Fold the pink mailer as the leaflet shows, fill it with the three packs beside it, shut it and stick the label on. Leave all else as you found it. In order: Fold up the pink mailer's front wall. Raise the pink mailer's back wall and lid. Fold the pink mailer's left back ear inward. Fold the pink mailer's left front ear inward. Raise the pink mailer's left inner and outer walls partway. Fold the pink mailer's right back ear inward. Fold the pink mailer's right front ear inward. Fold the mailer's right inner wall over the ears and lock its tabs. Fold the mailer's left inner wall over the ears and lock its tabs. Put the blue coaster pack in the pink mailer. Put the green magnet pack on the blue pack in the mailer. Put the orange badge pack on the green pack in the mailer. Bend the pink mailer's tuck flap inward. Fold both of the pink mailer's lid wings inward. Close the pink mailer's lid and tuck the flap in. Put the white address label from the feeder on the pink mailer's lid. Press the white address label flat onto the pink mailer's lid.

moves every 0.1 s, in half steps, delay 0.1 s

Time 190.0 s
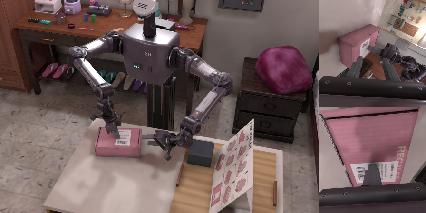C539 R448842608524597499503500600000e394757672 L486818579417539539452413486048e580764623

L502496499
hold
hold
hold
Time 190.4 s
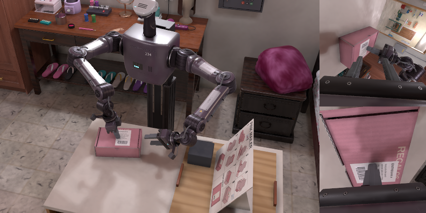C539 R448842608524597499503500600000e394757672 L488817578416539537453413484048e583764626

hold
L499496503
hold
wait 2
R501492504501500510500
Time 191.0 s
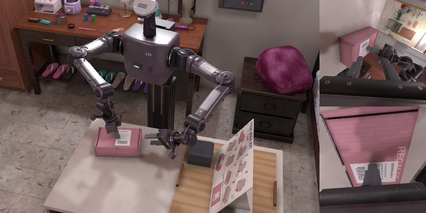C539 R448842608524597499503500600000e394757672 L488817578416539537453413484048e583764626

R508484504500500519500
R526484501500500523500
R537494504501500525500e576472469 L502498506
R527502503499500515500e557476480
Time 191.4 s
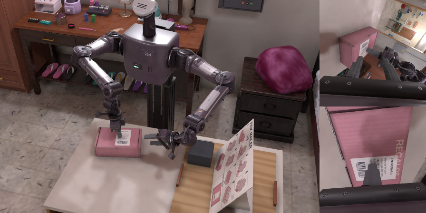C539 R451840608510600500503500600000e401754668 L487817578416539537453413484048e583764626

R508508504499500504500e523488494
R495514504
R494514502
R499502503
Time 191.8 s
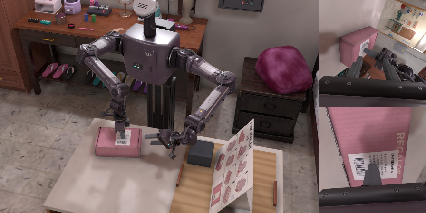C539 R453842608505600500504500600000e408750666 L487817579416539537453413484048e583764626

R505490502
R526486501
R543486502
R531496504
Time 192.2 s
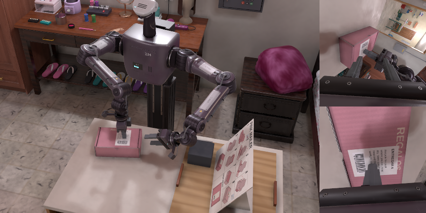C539 R457841608505600500503500600000e409750665 L487817578416539537453413484048e583764626

R510506503
R497514503
R497514503
R499502504
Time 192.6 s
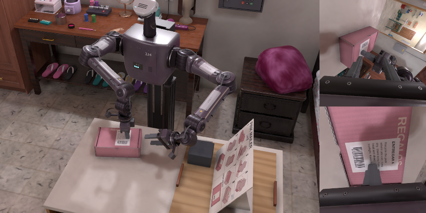C539 R460842608505600500503500600000e412751664 L488817579416539537453413484048e583764626

R499490504500500500540
R499486503500500500540
R499486503498500501540
R499496504500500500540
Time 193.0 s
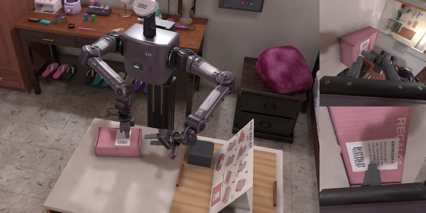C539 R460841607505600500504500600000e412751664 L488817578416539537453413484048e583764626

R499506504500500500538
R499514503
R499514503 L499498503
R499500503
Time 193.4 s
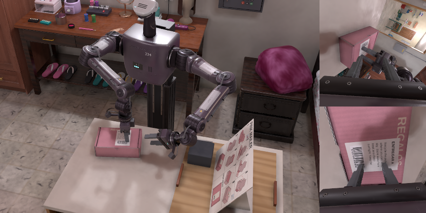C539 R460842608505600500503500600044e412751664 L488817579416539537453413484048e583764626

R499492503500500500540
R499486503500500500540
R499486504500500500528
R499496504
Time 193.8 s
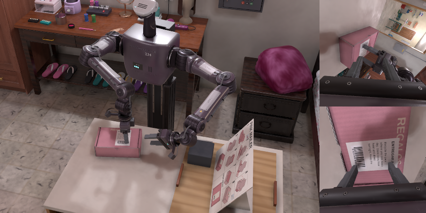C539 R460841607505600500503500600079e412751664 L487817578416539537453413484048e583764626

R499506503
R499514503
R499514504
R499502504
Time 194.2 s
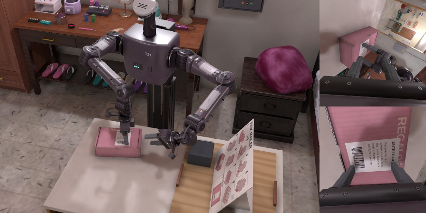C539 R460842607505600500504500600086e412751664 L488817579416539537453413484048e583764626

R495492504
R474486505
R455486505497500499500
R465496504
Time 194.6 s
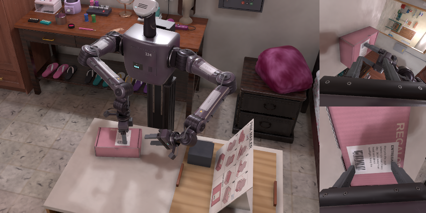C539 R457841608505600500503500600086e410751665 L488817578416539537453413484048e583764626

R486506503
R499514503
R503514501
R501502502
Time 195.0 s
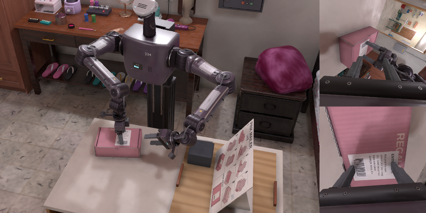C539 R453842608505600500503500600086e407751666 L487817579416539537453413484048e583764626

R497492503
R475488502e490488508
R455488504
R466494506
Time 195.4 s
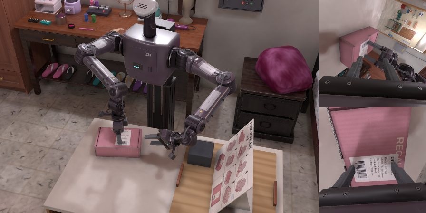C539 R450841608505600500503500600086e406750667 L488817578416539537453413484048e583765626

R487504505
R499514503
R503516501
R501510504
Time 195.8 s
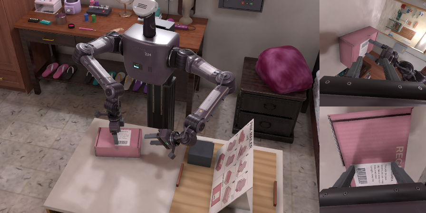C539 R447842608505600500504500600086e403750668 L487817579416539537453413484048e583765626

hold
hold
R495488504
R483468506499500496500
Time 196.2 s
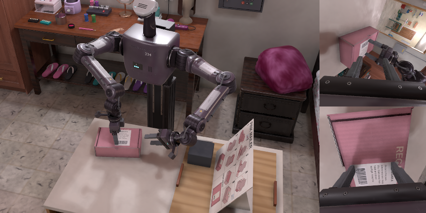C539 R447842608505600501503499600086e404750667 L488817579416539537453413484048e583765626

R458458508497500491500
R433460513497500484500
R417462517499500479500
R411466517501500478500
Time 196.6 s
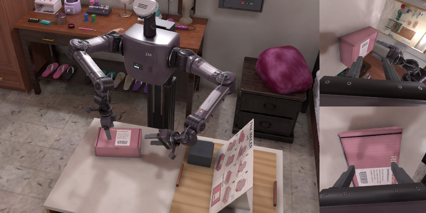C539 R436834610514599499503500600086e394747674 L488817579416539537453413484048e583765626

R409466518501500478500e447494549
R409466518499500479500e455492548
R411466517499500479500
R415468518499500479500
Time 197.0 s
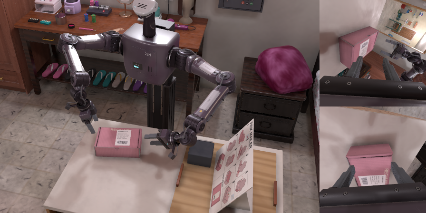C539 R415827613530595499503500600086e381746687 L487817579416539537453413484048e583764626

R448478510500500487500
R483494506
hold
hold
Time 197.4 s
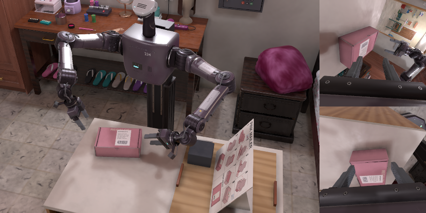C539 R406823615537593499503500600086e377746692 L487817579416539537453413484048e583764626

hold
hold
hold
R498498505
